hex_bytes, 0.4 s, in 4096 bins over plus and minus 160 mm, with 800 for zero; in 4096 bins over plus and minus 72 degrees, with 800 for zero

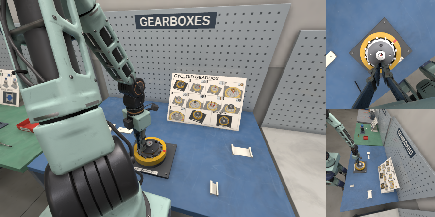R -110 484 458, 0 100 0, 74 0 -67, 8. Base. Camera 584, -2 54 84, 100 3 0

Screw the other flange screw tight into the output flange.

81A7BB8027F67FBD8DFFF800800800
